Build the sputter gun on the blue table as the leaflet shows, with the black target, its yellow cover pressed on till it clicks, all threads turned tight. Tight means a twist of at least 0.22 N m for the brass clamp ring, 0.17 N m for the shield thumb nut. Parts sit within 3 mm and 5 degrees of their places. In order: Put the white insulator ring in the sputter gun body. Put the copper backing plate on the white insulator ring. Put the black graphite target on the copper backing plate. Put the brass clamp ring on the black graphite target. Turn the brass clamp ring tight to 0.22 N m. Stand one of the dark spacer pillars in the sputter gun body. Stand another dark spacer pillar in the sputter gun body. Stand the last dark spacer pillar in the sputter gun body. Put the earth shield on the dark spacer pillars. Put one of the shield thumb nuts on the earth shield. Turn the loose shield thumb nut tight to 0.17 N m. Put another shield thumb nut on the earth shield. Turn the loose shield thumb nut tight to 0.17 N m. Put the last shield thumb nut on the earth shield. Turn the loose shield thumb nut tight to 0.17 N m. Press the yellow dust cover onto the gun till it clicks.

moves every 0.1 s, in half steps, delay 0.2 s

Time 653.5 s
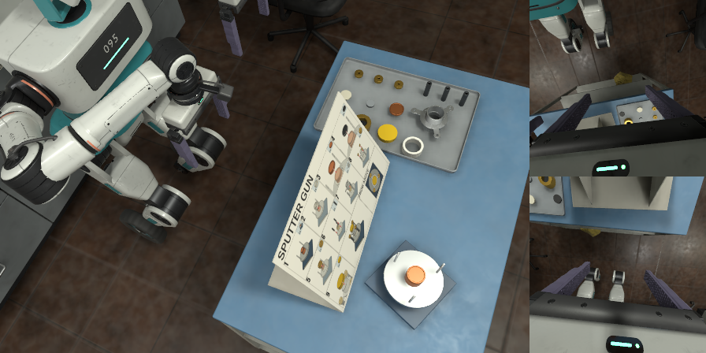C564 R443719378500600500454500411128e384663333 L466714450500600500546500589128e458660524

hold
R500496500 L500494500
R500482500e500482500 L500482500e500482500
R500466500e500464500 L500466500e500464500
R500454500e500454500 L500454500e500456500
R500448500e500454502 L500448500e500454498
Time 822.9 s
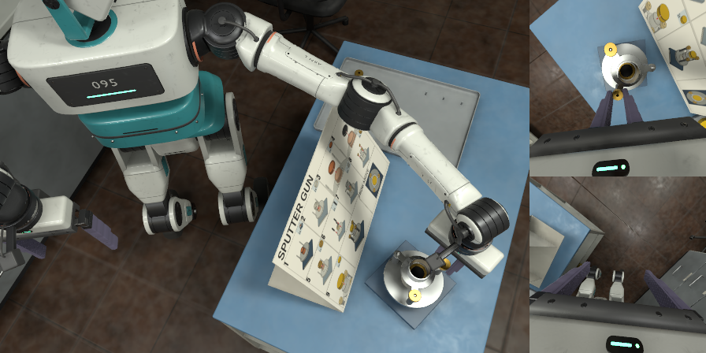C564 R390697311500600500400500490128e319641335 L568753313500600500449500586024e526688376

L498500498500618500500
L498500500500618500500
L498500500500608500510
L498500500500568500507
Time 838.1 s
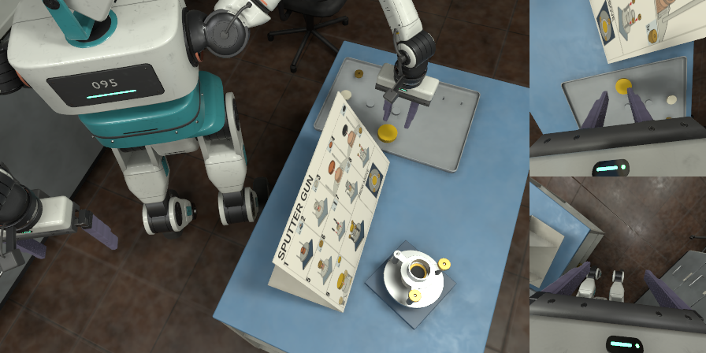C564 R390697311500600500400500490128e319641335 L554761416500600499406500535045e517638453

L461524617500434502500
L459524618500434500500
L459524616502434500500e476494521
L462526607502438500500e484502518
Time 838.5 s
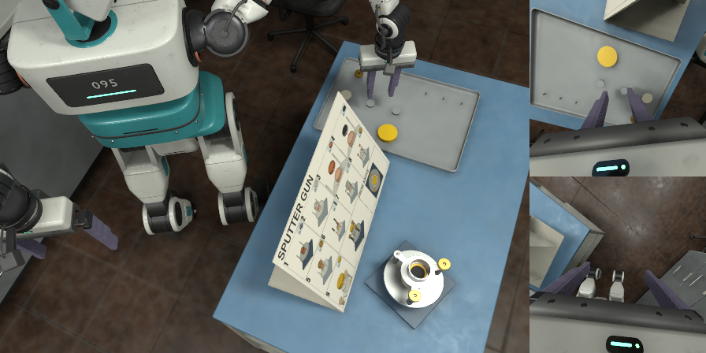C564 R390698311500600500400500490128e319641335 L546767441500600499401500484045e509635460

L469526592502448500500e492508515
L481528561502466500500e503516508
L491528529502484502500e512518503
L497518506e512512499
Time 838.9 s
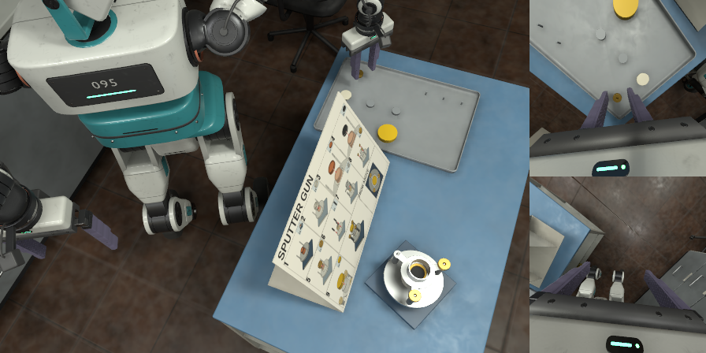C564 R390697311500600500400500490128e319642335 L538772463501600500417500445045e506637464

Le505502495
L500500500
hold
L500502500
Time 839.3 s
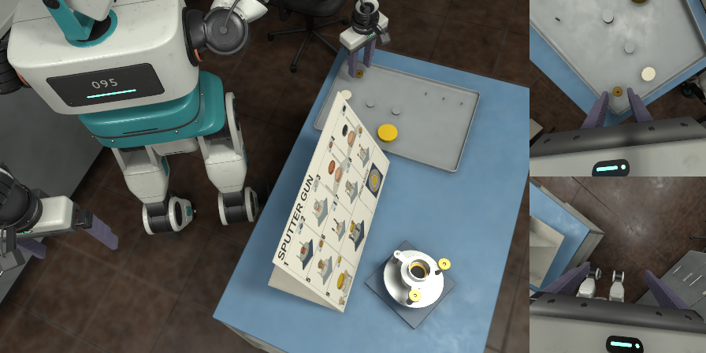C564 R390698311500600500400500490128e319642335 L537776465500600500419500441045e508639464

L500512500
L500522500
L502526500
L502526500
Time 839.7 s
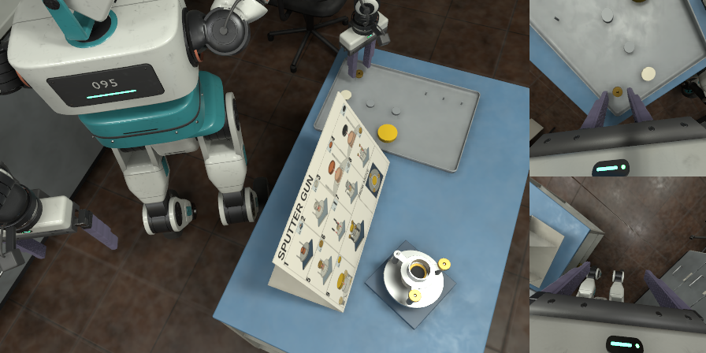C564 R390697311500600500400500490128e319642335 L537777465500600500419500442045e509641464

L502516500500500498500
hold
hold
L500498500500500500460
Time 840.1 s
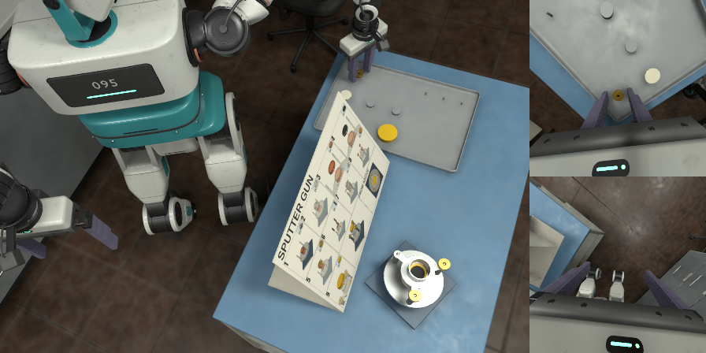C564 R390697311500600500400500490128e319642335 L538782465500600500419500442045e511644464

L500500500500500500460
L500500500500500500460
L498500500500500500467
hold
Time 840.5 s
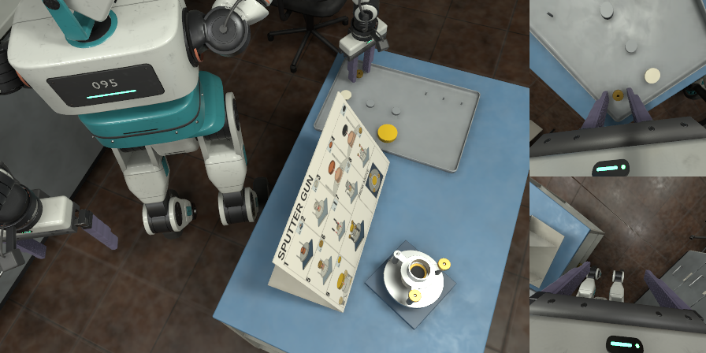C564 R390697311500600500400500490128e319642335 L538782465500600500419500442025e511644464

L500500500
hold
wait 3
L500484500
L502466496500496500500
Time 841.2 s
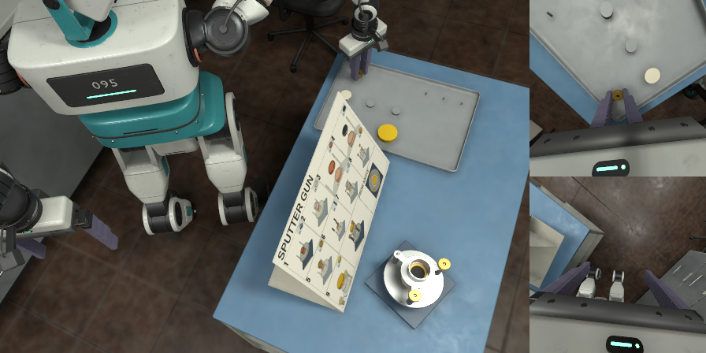C564 R390697311500600500400500490128e319642335 L537782465501600500419500442024e511644464

L507442477500486500500
L517428454500474500500
L529436424500458502500
L537454401498446500500
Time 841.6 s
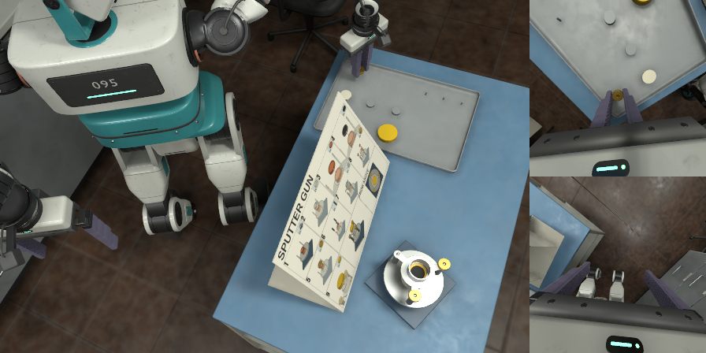C564 R390697311500600500400500490128e319642335 L539772461501600500423501436024e509634459

L540468391498440500500
L539472389498438500500
L539474387498438500500
L537474385498436498500
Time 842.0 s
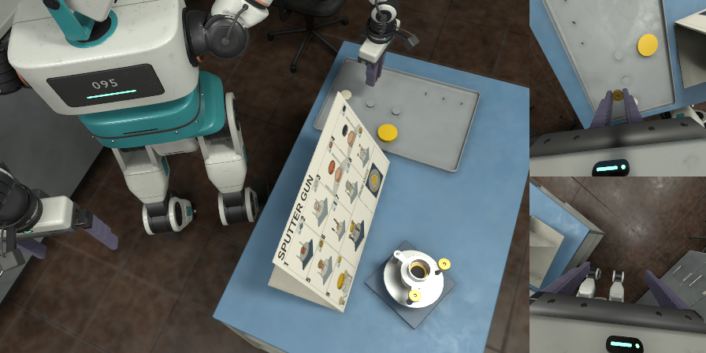C564 R390697311500600500400500490128e319642335 L547762440500600501455501411024e516626440

L531474384498436498500
L522474383498436500500
L518476381498434500500
L512478380498434500500
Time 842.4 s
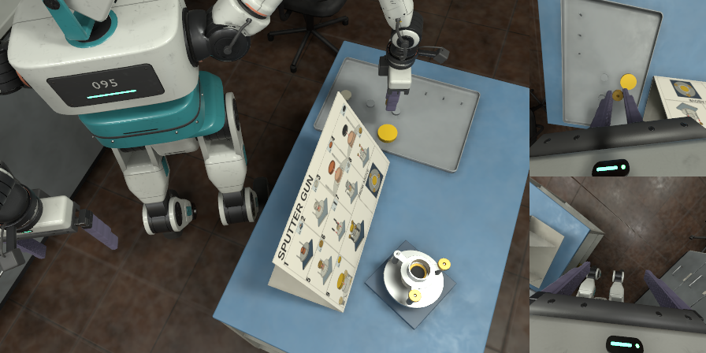C564 R390697311500600500400500490128e319641335 L554757415500600501501501400024e518623419

L506480380498434500500
L500480381500434500500
L494482380500436500500
L488484379498436500500e475502426
